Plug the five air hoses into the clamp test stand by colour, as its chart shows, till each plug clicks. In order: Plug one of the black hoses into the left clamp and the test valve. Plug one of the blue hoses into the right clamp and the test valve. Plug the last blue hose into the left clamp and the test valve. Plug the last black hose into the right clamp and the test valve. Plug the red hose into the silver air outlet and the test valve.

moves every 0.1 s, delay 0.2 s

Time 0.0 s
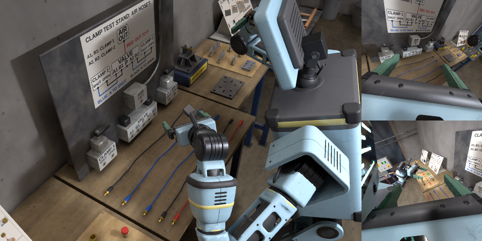C542 R558625491431521430430505571110e575673573 L505668439468534588593494536110e531710343

hold
R501496499e507494504 L501495500e502493496
R504487498501500501500e518483510 L502486499500500501500e506480491
R506478499501500502500e527475512 L503476499501500502500e510469488
R505475499e528474510 L503474499e511466489
R501477500e527477507 L501476500e511467491
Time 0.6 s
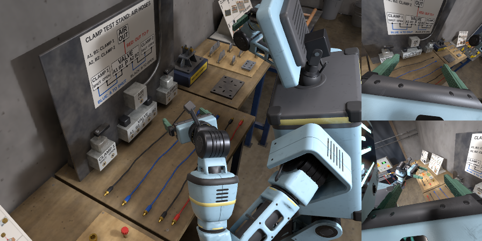C542 R559620490431521431430504571110e578669575 L506663438467534588593495536110e531706341

R497483501e526485505 L498484500e513472492
R494493502499500498500e522494504 L496495501499500498500e512482493
R493502502e513501504 L496504501e507492496
hold
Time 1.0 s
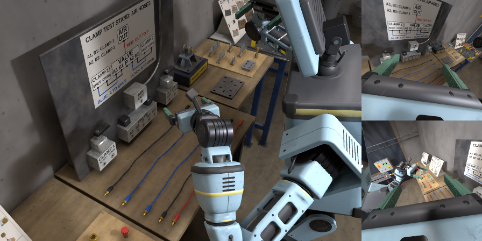C542 R559611490431521431430504571110e590659578 L506654438467533589593495536110e536692337

hold
R502497499500500500500
hold
B503501496
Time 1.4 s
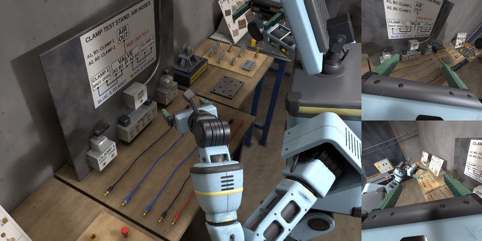C542 R557612491431521431430505571110e593660579 L505656439468534588593494536110e538690336

B512506483
B524513464
L495502500 B534517450
B537518446
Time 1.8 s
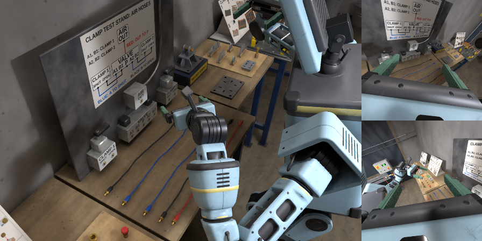C542 R557612493429521433432505573110e593659580 L503655442471534589594495533110e534690338

B533516453
B523512467
hold
hold
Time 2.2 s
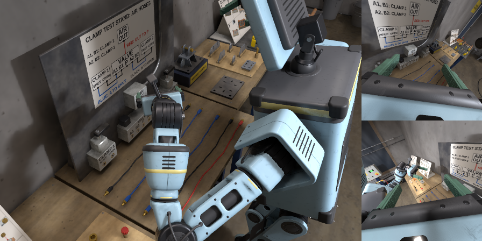C542 R545613500420522444444506583110e597659581 L484656459485534593598494519110e502690350

hold
hold
hold
hold
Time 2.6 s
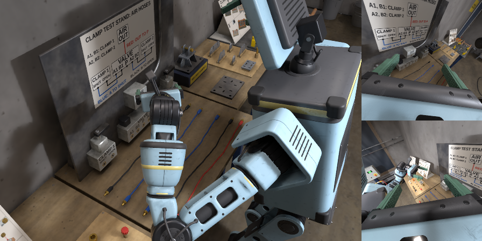C542 R547612500419521445445505583110e597659581 L486655459485534593598494518110e497690353

hold
hold
hold
hold
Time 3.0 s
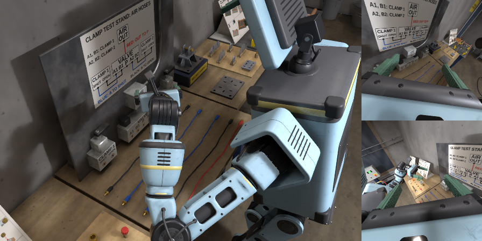C542 R546612501419521445445506583110e597659581 L485655459485534593598494518110e497690353

hold
Le502488489
Le504477480
Le505473479
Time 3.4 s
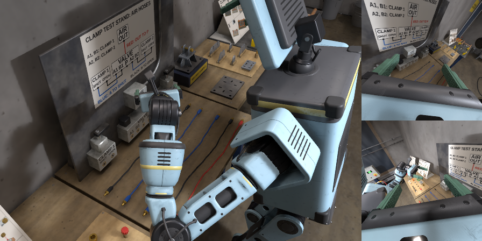C542 R546612501419521445445506583110e597659581 L485656460486534593598494518110e497690353

Le505474481
L500500500e506476483
Le505478488
Le505479489
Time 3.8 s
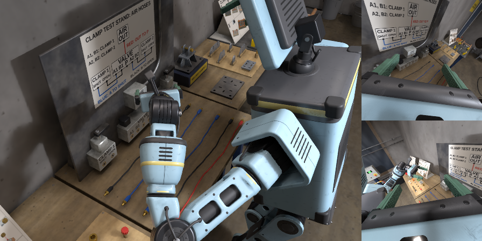C542 R546612501419521445445506583110e597659581 L485656459485534593598494518110e499680344

Le505481490
Re507497502 Le504485493
Re520491506
Re529486508
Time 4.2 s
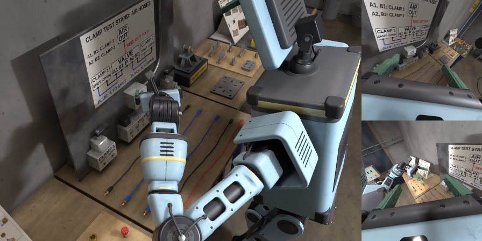C542 R546612501419521445445506583110e597659581 L485655460485534593598494518110e502671339

Re531484508
Re530484506
R500500500e529484504
Re528484502
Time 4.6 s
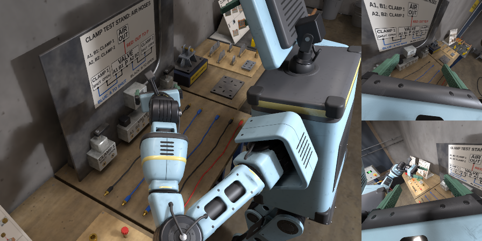C542 R546612501419521445445506583110e608654584 L485656460485534593598494518110e502669339

Re527485501
R500501500e524485499
Re522487499
R497504503500499499500e517492499 L497503501501501499500
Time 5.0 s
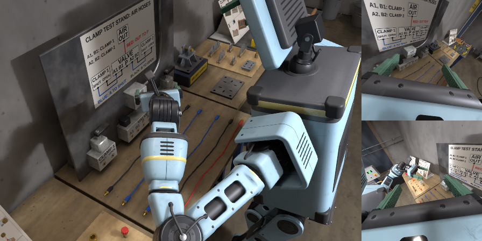C542 R546612501419521445445505583110e620647585 L485655459485534593598494518110e502669339

R491511509499499498500 L491510504502503497500
R484519518497499497500 L485517505505504494500
R479526527495499497500 L480520502509504492500
R478532533492500498500 L481520497513504492500
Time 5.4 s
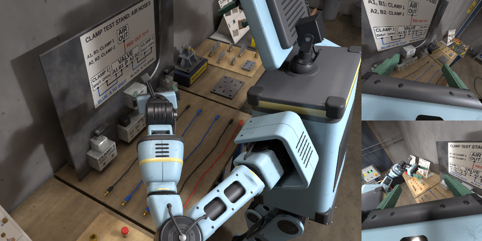C542 R543615503420522444444507583110e627645585 L482658460489532594599491514110e502670339

R482534534490500500500 L488517494515502493500
R486534533489501501500 L494516492515500494500
R490533529489502502500 L497516492513499494500
R491534526489502502500 L498518493512498493500
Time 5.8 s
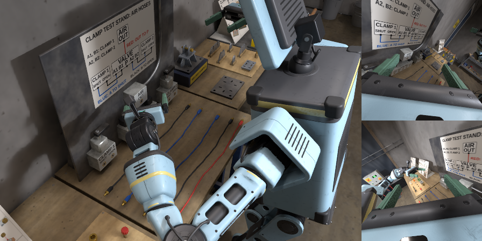C542 R534629517421516441444519581110e633657587 L475667459496514599597478507110e506675335

R492537524489503503500 L497522493510495492500
R493539524488505503500 L496525493509492492500
R495538522488506502500 L496525495506491492500
R495538520489508501500 L495526498503490492500
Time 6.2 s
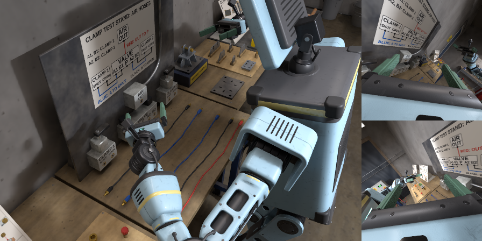C542 R530645529418504443446530579110e643667585 L474676455491498600594466508110e513685332

R493540518490510500500 L493526500501489492500
R490543518489512498500 L493528502499488491500
R489543517490514496500 L493527503498487491500
R490540514492514494500 L492525504497488492500
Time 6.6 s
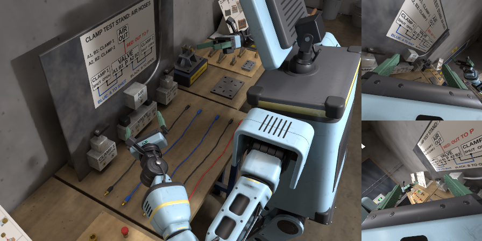C542 R528662538411494455457543579110e650675582 L471687454475496597587454521110e519692331

R491536513494514493500e495491503 L492523503496488492500
R491535513495514492500 L491523502494487492500
R491536512495515490500 L491523502492487492500
R491534512496515489500 L492523502492488492500
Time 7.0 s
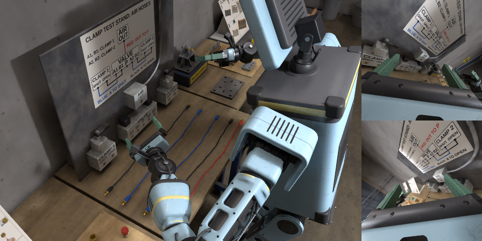C542 R523679544403498475478555580110e650675583 L468697456457504590575446538110e514685332

R492533511498515488500 L493523501491488492500
R494530510499514487500 L494521500490488493500
R497528509498514486500 L494519500490489493500
R499527510499513486500 L495518500491489492500
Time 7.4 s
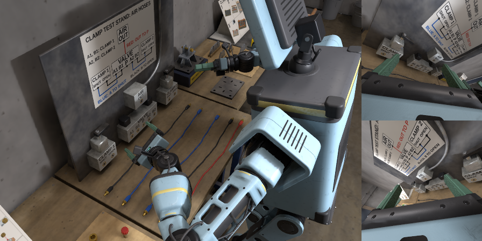C542 R519694549401514497506560580110e644676584 L465707457443521579559444558110e508684337

R500525509499513487500 L495517499490489493500
R501523509499513487500 L496515497490489493500
R502522508500513486500 L496514496490489493500
R504521508501513486500 L498513495489489493500
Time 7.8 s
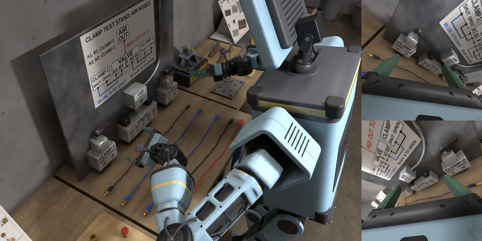C542 R519705553407533515533558574110e636677585 L463715456434538565542448574110e504689343

R506520508500513486500 L498513495489489493500
R508518507500513486500 L499511494489489494500
R509517506500513486500 L501510493489489494500
R510517506501512486500 L502509493489489494500
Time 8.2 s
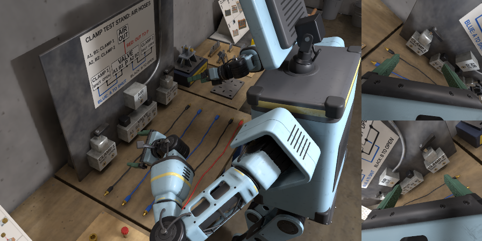C542 R521714557420551532558548566110e627679585 L462721454430554546524457587110e500693350

R511515505501512486500e477499498 L503508493489489494500
R513514504501513486500 L504508493489488494500
R514513503501513486500 L506508492489488494500
R515513502501513485500e475499496 L508508492489489494500
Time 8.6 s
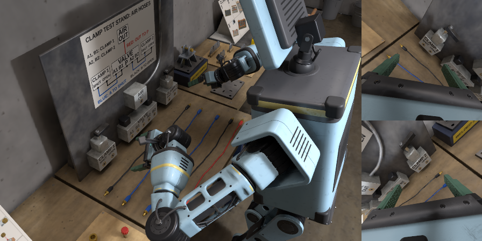C542 R526721559440565546578533554110e618679584 L463724451429566524506471596110e496697360

R515510501501513486500e475498495 L508506492489489494500
R516509500502513486500 L510506492489489494500
R515508499502512487500 L511505494489490495500e494502524
R513506498502510489500 L511503497491492497500e485481520
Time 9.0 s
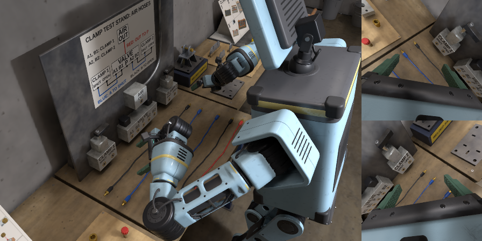C542 R532726560465575557592515537110e608679582 L466727448434575501487487598110e494700370

R509503498501507492500e486498496 L507501496494494498500e480463513
R505501499501504496500e492495498 L502500495496496499500e486472505
hold
R500500499500500500500
